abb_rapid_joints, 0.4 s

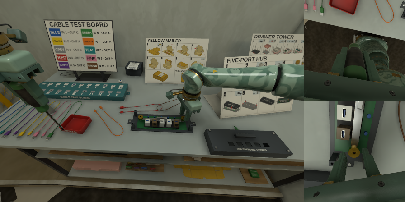R joints 107 27 -109 90 -110 89 -75, 532 -132 56, 0 0 -100, 94 34 0, 31. L joints 147 68 -111 119 161 -127 95, 382 322 271, 0 0 -100, -2 -100 0, 29. Torso joints 283. Base. Camera 172 4 474, 74 4 -68, 5 -100 0
T_ROB_R: MoveAbsJ [107.0,27.2,-109.2,90.0,-109.6,88.5,-75.0], vmax, fine, tool0;
T_ROB_R: g_MoveTo 31.3;
T_ROB_L: MoveAbsJ [146.9,68.1,-111.2,119.4,161.1,-127.3,94.9], vmax, fine, tool0;
T_ROB_L: g_MoveTo 28.7;
Set_torso [283.1];
Set_base [0.0,0.0,0.0];

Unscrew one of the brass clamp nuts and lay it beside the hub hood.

T_ROB_R: MoveAbsJ [104.0,27.9,-104.8,90.0,-114.1,92.5,-23.8], vmax, fine, tool0;
T_ROB_L: g_MoveTo 19.0;
Set_base [0.0,-0.1,0.0];
